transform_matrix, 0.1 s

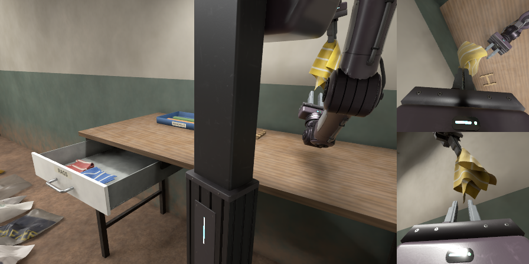R 451 26 1080, 70 38 61, 60 -77 -20, 24. L 517 23 1296, 25 -7 -97, -93 25 -26, 3. Base. Camera -515 -378 1202, 62 73 -28, 76 -65 0
right matrix: -0.394 0.599 0.697 0.451 -0.507 -0.774 0.379 0.026 0.767 -0.204 0.609 1.080; gripper: 0.024
left matrix: -0.255 -0.935 0.247 0.517 -0.967 0.246 -0.069 0.023 0.004 -0.257 -0.966 1.296; gripper: 0.003
base: 0.000 0.000 0.000

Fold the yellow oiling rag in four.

right matrix: -0.410 0.588 0.698 0.457 -0.559 -0.766 0.317 0.033 0.721 -0.260 0.642 1.084; gripper: 0.021
left matrix: -0.255 -0.935 0.248 0.517 -0.967 0.245 -0.069 0.023 0.004 -0.257 -0.966 1.296; gripper: 0.000
